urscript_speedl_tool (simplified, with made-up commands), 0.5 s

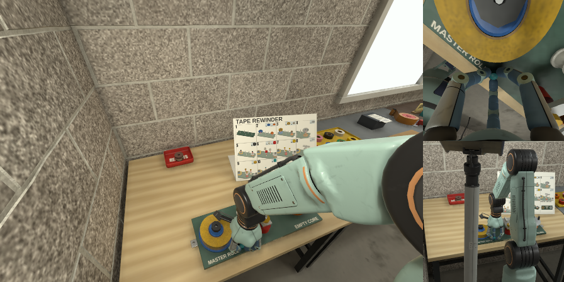R 101 602 246, 0 100 -1, 80 0 59, 14, tips 0 -14 147, 13 7 147, -14 8 147. Base. Camera 619, 0 58 81, 100 0 0

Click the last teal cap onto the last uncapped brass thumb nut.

speedl(in_tool([0.001, 0.001, -0.013, 0.00, 0.00, 0.00]), a=5)
rq_move(255)
set_thumb([0.000, 0.017, -0.010])
set_index([-0.021, -0.012, -0.014])
set_middle([0.025, -0.014, -0.013])
set_base([0.000, 0.000, 0.000])
